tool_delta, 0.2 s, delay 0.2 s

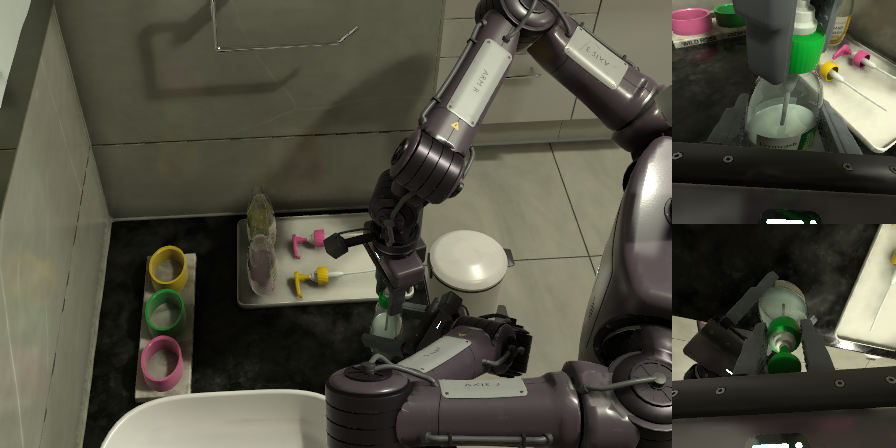R 83 1052 826, -1 100 0, -38 0 93, 31. L 75 1124 830, -82 34 46, 50 1 87, 62. Base. Camera 2014, 0 73 68, 100 0 0

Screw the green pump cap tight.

R499499501500499500510 L500500500500500500490 B500500500
